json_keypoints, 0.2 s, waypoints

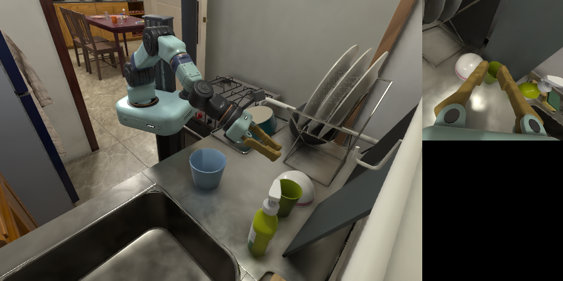R 247 503 164, 3 88 -47, 100 2 9, 18. Camera 698 486 493, -77 -25 -59, -34 94 5
{"arm": {"points": [244.3, 397.6, 220.0, 228.4, 503.1, 161.8, 266.2, 503.8, 165.2]}}

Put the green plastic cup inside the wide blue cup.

{"arm": {"points": [242.3, 417.6, 198.0, 228.5, 522.3, 137.8, 266.4, 522.3, 141.2]}}
